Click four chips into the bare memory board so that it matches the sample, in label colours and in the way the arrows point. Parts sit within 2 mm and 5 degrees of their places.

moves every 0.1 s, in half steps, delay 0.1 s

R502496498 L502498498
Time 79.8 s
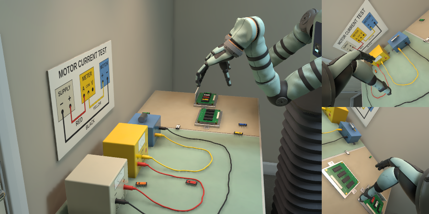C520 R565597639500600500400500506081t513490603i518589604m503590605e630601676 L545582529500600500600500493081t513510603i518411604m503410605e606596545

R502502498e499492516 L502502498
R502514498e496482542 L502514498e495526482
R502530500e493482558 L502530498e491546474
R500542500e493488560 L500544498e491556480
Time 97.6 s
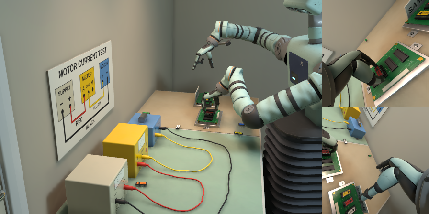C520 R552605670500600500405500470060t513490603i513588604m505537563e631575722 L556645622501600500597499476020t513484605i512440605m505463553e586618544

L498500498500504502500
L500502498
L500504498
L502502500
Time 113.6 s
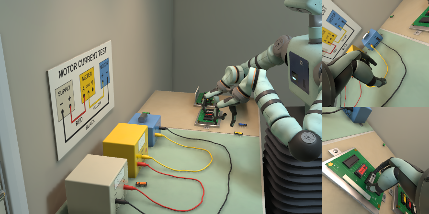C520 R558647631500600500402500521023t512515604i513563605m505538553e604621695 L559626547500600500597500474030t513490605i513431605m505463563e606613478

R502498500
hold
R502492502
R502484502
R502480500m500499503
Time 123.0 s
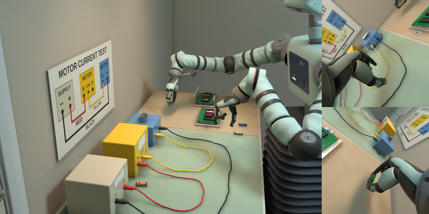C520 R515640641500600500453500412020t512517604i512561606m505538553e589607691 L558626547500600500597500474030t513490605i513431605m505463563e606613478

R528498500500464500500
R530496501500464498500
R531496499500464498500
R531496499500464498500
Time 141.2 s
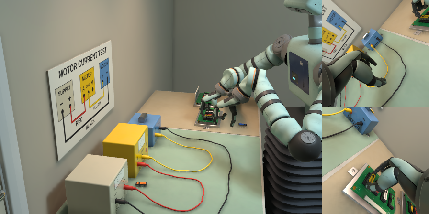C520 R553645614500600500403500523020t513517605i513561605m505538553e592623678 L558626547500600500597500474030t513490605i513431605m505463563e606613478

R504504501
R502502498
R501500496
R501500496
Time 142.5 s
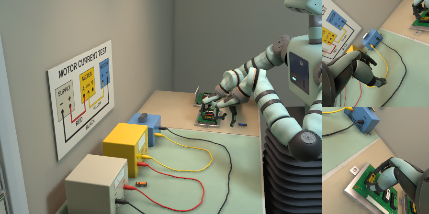C520 R554647614500600500403500523020t513517605i513561605m505538553e593624678 L559626547500600500597500474030t513490605i513431605m505463563e606613478

Rt500499500i500499500
Ri500501500
Rt500498500i500502500
Rt500498500i500502500
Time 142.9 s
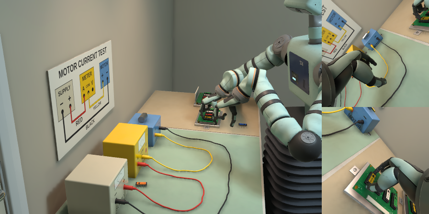C520 R554647614500600500403500523022t513515605i513562605m505538553e593624678 L558626547500600500597500474030t513490605i513431605m505463563e606613478

Rt500497500i500503500
Rt500497500i500503500
hold
R502492500t500499500i500501500m500499503
R502484500m500499506
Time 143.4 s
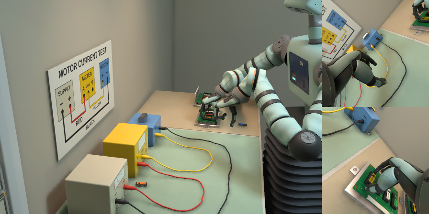C520 R554647614500600500403500523027t513512605i513566605m505538553e593624678 L558626547500600500597500474030t513490605i513431605m505463563e606613478

R502480500t500501500m500499506
R502480500m500500505
R502486500t500506500i500494500m500500504
R502492500t500511500i500489500
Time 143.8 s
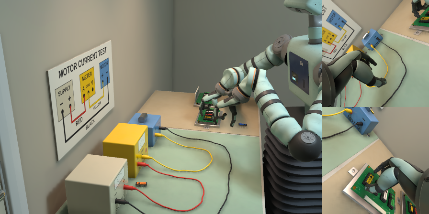C520 R554644614500600500403500523026t513512605i513566605m505536559e592623678 L558626547500600500597500474030t513490605i513431605m505463563e606613478

Rt500504500i500495500
Rt500506499i500495499m500500499
Rt500501500i500497500m500500501
R502500500t500504500i500495500
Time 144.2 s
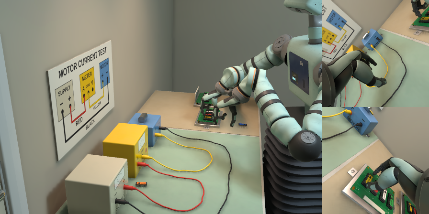C520 R554643614500600500403500523015t513520605i513558605m505536562e591623678 L558626547500600500597500474030t513490605i513431605m505463563e606613478

Rt500504500
R504502501t500503499i500497499m500501500
R504504501t500507498i501493498m500500498
R502504500t499500500i500499500m500501500
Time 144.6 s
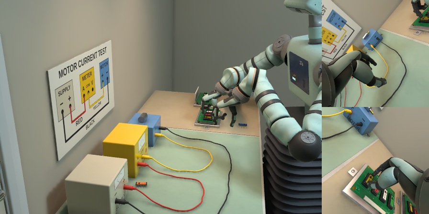C520 R553644614500600500403500523009t513523604i513554605m505536563e592623678 L558626547500600500597500474030t513490605i513431605m505463563e606613478

R502504500t500503500i500497500m500500499
R502506500t501505499i501496499m500500497
R502510502i501496499m500500497
R502512502i500497499m500500497
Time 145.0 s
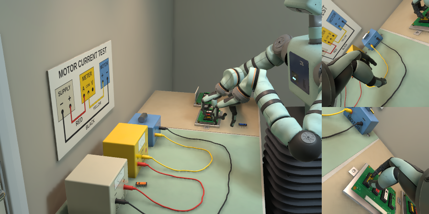C520 R554645614500600500403500523004t513527604i513550604m505537561e592624678 L559626547500600500597500474030t513490605i513431605m505463563e606613478

R502512502t500502500i500499500m500500497
Rt500501500i500502500
Rt500499501i500503501
Ri499503501
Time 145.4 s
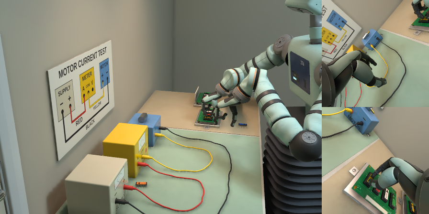C520 R554645614500600500403500523001t513528603i514548603m506537557e593624678 L559626547500600500597500474030t513490605i513431605m505463563e606613478

Rt500500501i499501501m500500501
R500512500e488478512
Ri500503501e464436525
Re451408527
Rt501499501i500504501m500500501e451400519
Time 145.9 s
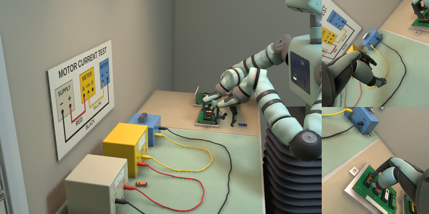C520 R554645613500600500403500523001t512529603i514547604m506537557e588616681 L559626547500600500597500474030t513490605i513431605m505463563e606613478

Rt501498501i499504501e456398508
Rm500500502e462400498
Re466402487
Re469404477
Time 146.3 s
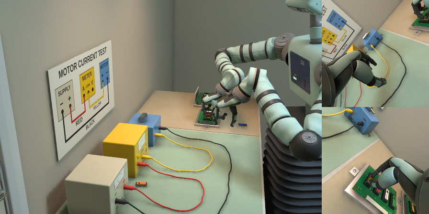C520 R554645613500600500403500522001t512529603i514548604m506537558e578593682 L559626547500600500597500474030t513490605i513431605m505463563e606613478

Rt501497501m500500501e475406468
Ri499504501e480410459
R501512504e484412449
R501508504t501497501i499505501m500500501e489424452
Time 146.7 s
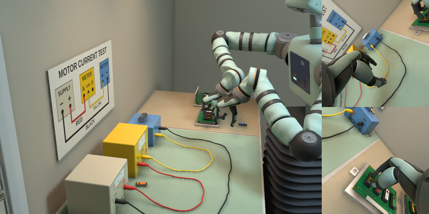C520 R554645613500600500403500522001t511529603i514548604m506537560e573571676 L559626547500600500597500474030t513490605i513431605m505463563e606613478

R501498504t501491502i499511502e496454471
R501478504t501483502i499518502m500500502
R505446505t501480501i500519501
R520422503i500512500
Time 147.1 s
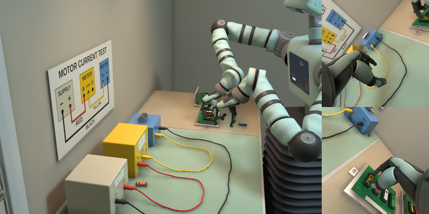C520 R553644613500600500403500523013t512521605i513558606m506537561e572558670 L558626546500600500597500474030t513490605i513431605m505463563e605613478

R540414502
R555420500
R561434501t500499500i500501500e526432492
R554450502e524440488
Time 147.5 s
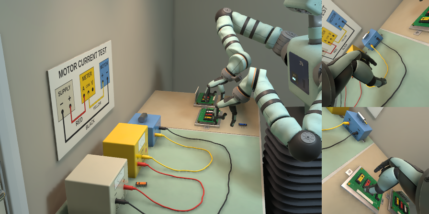C520 R559628614500600500403500523032t513508605i513570606m506537562e577545672 L559625547500600500597500474030t513490605i513431605m505463563e606613478

R538468504e517462493
R529486492500498498500e523438457
R521490493e566364387
R512486502e606348352
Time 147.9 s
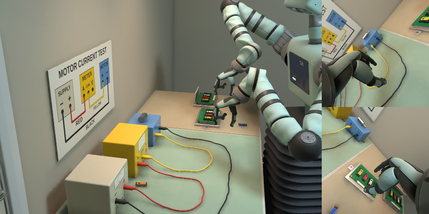C520 R569619614500600500403500522033t513508605i513570606m506537562e582531667 L559626547500600500597500474030t513490605i513431605m505463563e606613478

R507482505502502500500e608392365
R505486507e572446410
R501492506500502500500e530482462
hold
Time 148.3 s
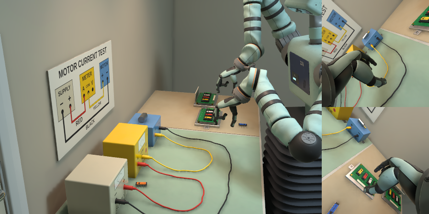C520 R572617614500600500402500522033t513508605i513570606m506537562e602507640 L559626546500600500597500474030t513490605i513431605m505463563e606613478

hold
hold
hold
hold
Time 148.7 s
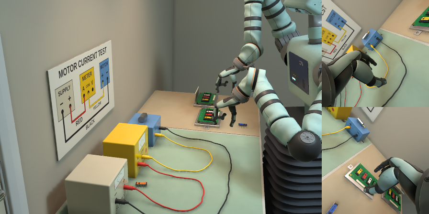C520 R571617615500600500403500523033t513508605i513570606m506537562e603506639 L558626547500600500597500474030t513490605i513431605m505463563e606613478

hold
hold
hold
hold
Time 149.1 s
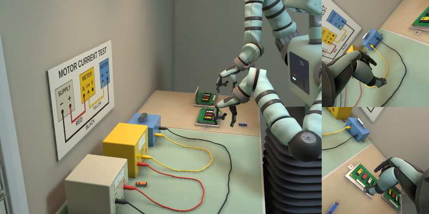C520 R571617614500600500403500523033t513508605i513570606m506537562e603506639 L559626547500600500597500474030t513490605i513431605m505463563e606613478

hold
hold
hold
hold
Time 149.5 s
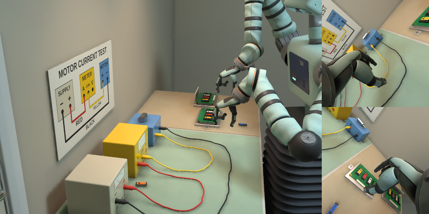C520 R571617614500600500403500523033t513508605i513570606m506537562e603506639 L559626547500600500597500474030t513490605i513431605m505463563e606613478

hold
hold
hold
hold
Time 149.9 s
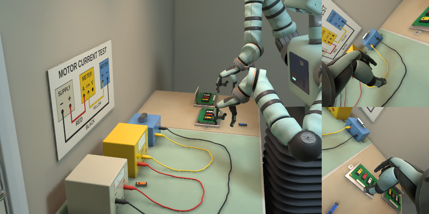C520 R571617614500600500403500523033t513508605i513570606m506537562e603506639 L558626547500600500597500474030t513490605i513431605m505463563e606613478

done
